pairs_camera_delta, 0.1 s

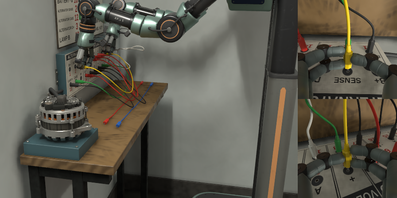R -193 -206 1705, -23 97 0, -18 -5 -98, 6, tips 0 -12 128, 12 12 129, -12 11 130. L -257 -118 1417, -16 93 33, -24 29 -93, 7, tips 0 13 128, 12 -11 130, -12 -11 130. Base. Camera 501, 1 -95 -30

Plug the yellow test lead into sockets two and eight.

R: position x=-4 y=-1 z=+1 rotation rx=+0.0 ry=+0.0 rz=+0.1 grip=-6 thumb thumb_x=+0 thumb_y=+15 thumb_z=-10 index index_x=+0 index_y=-14 index_z=-8 middle middle_x=+0 middle_y=-13 middle_z=-7 | L: position x=-4 y=-1 z=+1 rotation rx=+0.1 ry=+0.0 rz=+0.1 grip=-7 thumb thumb_x=+0 thumb_y=-15 thumb_z=-10 index index_x=+0 index_y=+13 index_z=-7 middle middle_x=+0 middle_y=+13 middle_z=-8 | base forward=+0 left=+0 turn_left=+0.0
